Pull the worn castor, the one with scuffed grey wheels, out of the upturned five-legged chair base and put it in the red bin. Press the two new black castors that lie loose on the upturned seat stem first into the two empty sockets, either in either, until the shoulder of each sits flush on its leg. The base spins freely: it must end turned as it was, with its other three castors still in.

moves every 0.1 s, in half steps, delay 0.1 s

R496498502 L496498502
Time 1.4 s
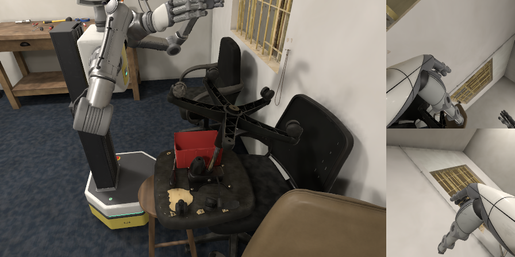C536 R507536455598496517515463408104t509490633i525612635m507613635r489613631e426603410 L523552591500498400402521499103t509510633i525388635m507387635r489387631e466631678

R500506504493500513500t501503501i500497501m500496500r500496500
R501518506479500532500t501507501i500493501m500493500r500493500
R503526508471498545500t502510500i500490500m500490500r500490500
R505528511469494551500t500504501i500499500m500499500r500495500
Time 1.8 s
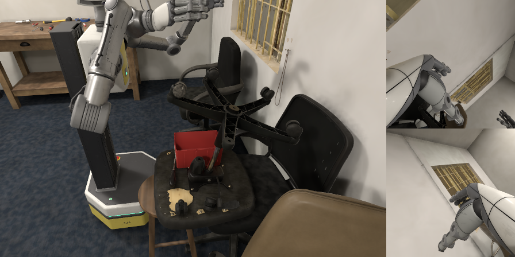C536 R508540456598512517521457412095t510495634i525606636m506607635r489608631e425601410 L522552591500498400402521499103t509510633i525388635m507387635r489387631e466631678

R507528511469492551500t500517501i500493501m500495500r500496500
R509530509469492551500t500500499i500499500m500498500
R509530509471490551500m500496500r500498500
R509530509473488552500t499495499i500501499m500498500
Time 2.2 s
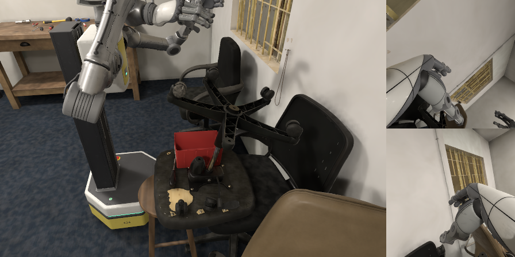C536 R510548457585551515543451424081t511505635i525601636m506602635r489602631e423591410 L522552591500498400402521499103t509510633i525388635m507387635r489387631e466631678

R509532509475486552500t500509500i500497500m500496500 L498498504
R509534509475484552500t501524500i499489501m500493500
R505538511477480550500t500499500i500500499m500501500
R499542510481478550500i500503499m500503500
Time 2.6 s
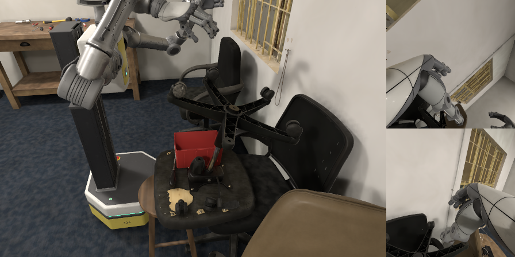C536 R511557459558581510568459439064t513515634i524595637m506597635r489602631e423579412 L523552591500498400402521499103t509510633i525388635m507387635r489387631e466631678

R491550507483476551500t498486499
R485556507485474549500m500501500
R477562506489472547500
R471570505493470548500
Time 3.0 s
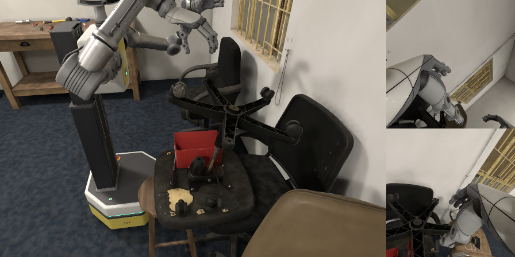C536 R508569460524597507588481457083t511502634i525601635m506601635r489602631e424572413 L523552591500498400402521499103t509510633i525388635m507387635r489387631e466631678

R466576503497468548500
R460580502501466548500
R457584504505466549500
R457584504507468547500
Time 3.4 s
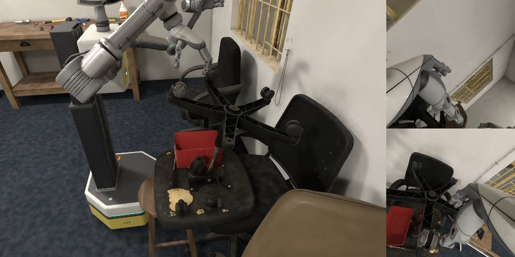C536 R500586460488599507597514480083t511501634i525601635m506601635r489602631e424574413 L523552591500498400402521499103t509510633i525388635m507387635r489387631e466631678

R467562505507476535500e494500499
R484528502504490517500
R494504503502498504500
hold
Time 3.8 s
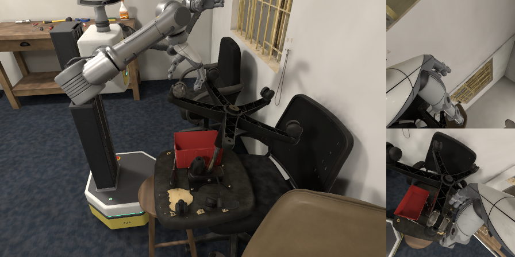C536 R494597461466594508594534494083t511501634i525601635m506601635r489602631e423576412 L523552591500498400402521500103t509510633i525388635m507387635r489387631e466631678

R498496502
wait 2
R496496504
hold
R496496502
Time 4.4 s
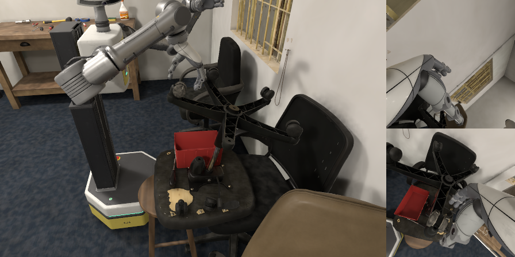C536 R494597461466594508594534494083t511501634i525601635m506601635r489602631e423576412 L523552591500498400402521499103t509510633i525388635m507387635r489387631e466631678

hold
hold
R484520515t500502500i500498500m500498500r500498500
R471540525500498502500t500506501i500497501m500499500
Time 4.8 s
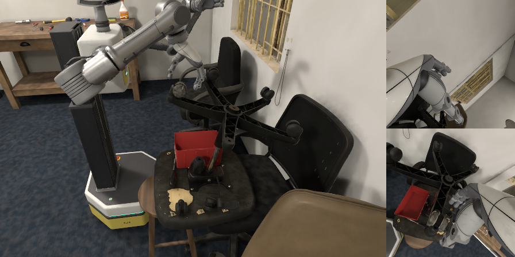C536 R494596461467594508594534494083t511501634i525601635m506601635r489602631e423576412 L523552591500498400402521499103t509510633i525388635m507387635r489387631e466631678

R469548525t500502500i500498500m500499500r500499500
R474544517m500499500r500499500
R479540512
R481534506
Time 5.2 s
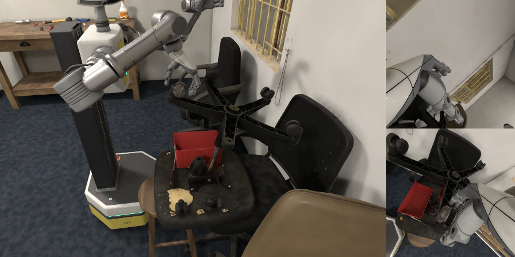C536 R489606465466594507594535495078t511504634i525598635m506599635r489600631e421582411 L523552591500498400402521500103t509510633i525388635m507387635r489387631e466631678

R488520503
R494506503
hold
Rt500502500i500498500m500498500r500498500
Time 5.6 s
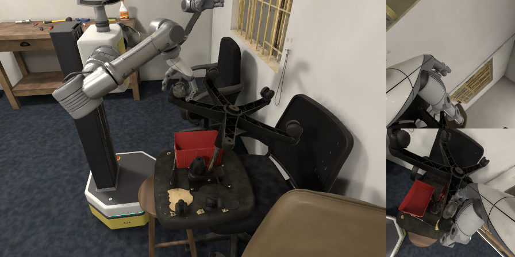C536 R487611466466594508594535495079t511504634i525598635m506599635r489599631e419586410 L523552591500498400402521500103t509510633i525388635m507387635r489387631e466631678

Rt501506500i500494500m500495500r500495500
Rt501509500i500491500m500492500r500492500
Rt502511500i500490500m500490500r500490500
Rt502511500i500490500m500489500r500489500
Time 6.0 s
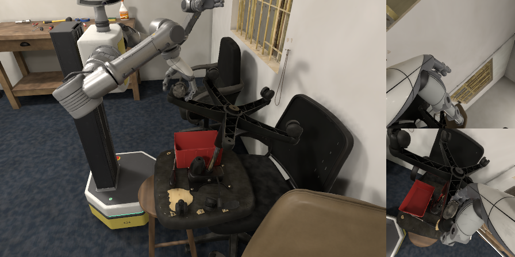C536 R487611466466594508594535495068t512509634i525592635m506594635r489595631e419586410 L523552591500498400402521499103t509510633i525388635m507387635r489387631e466631678

R498498502t502511500i500489500m500489500r500489500
Rt501509500i500493500m500489500r500489500
Rt501504501i500502500m500489500r500489500
Rt500504499i500496499m500499499r500499500
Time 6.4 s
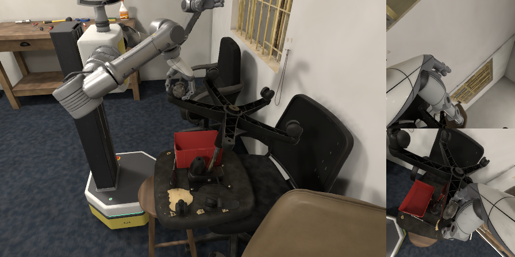C536 R487611466465594508594535495046t513519634i525583636m506581636r489582631e419586410 L523552591500498400402521499103t509510633i525388635m507387635r489387631e466631678

Rt501520496i499487498m500497498r500497499
Rt503534490i499480496m500493497r500494498
Rt503537487i498478495m500490496
Rt504538487i498476494m500488496
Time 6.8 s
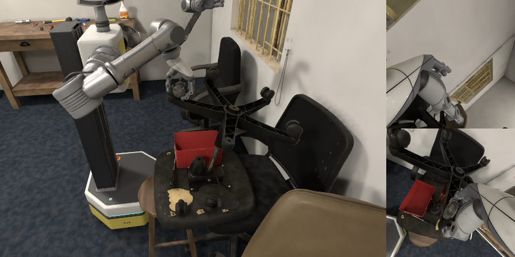C536 R486611466465593508593535495042t514522634i525582635m506579635r489580632e419586410 L523552591500498400402521499103t509510633i525388635m507387635r489387631e466631678

Rt503537488i498476495r500493499
Rt503536488
R500492502t503536487
Rt503537487i499478495r500493498
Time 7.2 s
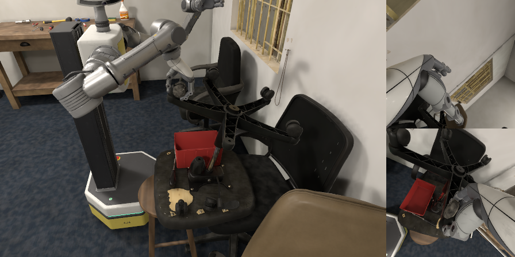C536 R486611466463593508593537495039t514523633i524581635m507576635r489578632e420585410 L523552591500498400402521500103t509510633i525388635m507387635r489387631e466631678

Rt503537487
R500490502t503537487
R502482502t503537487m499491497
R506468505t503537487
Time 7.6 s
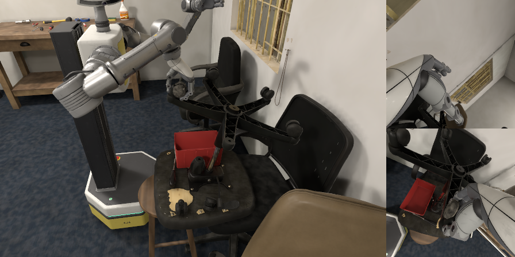C536 R486611466463592508593538495038t514524633i525580635m507576635r489578631e420585410 L523552591500498400402521499103t509510633i525388635m507387635r489387631e466631678

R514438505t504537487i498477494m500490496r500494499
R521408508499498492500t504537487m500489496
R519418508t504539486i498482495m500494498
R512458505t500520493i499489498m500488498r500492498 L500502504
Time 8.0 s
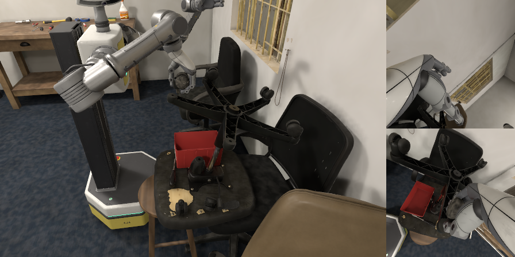C536 R489601466464593508593536495010t517541630i524565631m506571632r488575631e422578412 L522551591500498400402521500103t509510633i525388635m507387635r489387631e466631678

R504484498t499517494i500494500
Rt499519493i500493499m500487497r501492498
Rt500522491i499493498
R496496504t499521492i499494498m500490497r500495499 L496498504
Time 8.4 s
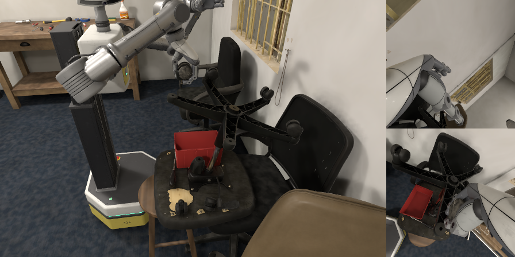C536 R491596466465593507594535496010t517539631i524562632m506569633r488571630e424575413 L523552591500498400402521500103t509510633i525388635m507387635r489387631e466631678

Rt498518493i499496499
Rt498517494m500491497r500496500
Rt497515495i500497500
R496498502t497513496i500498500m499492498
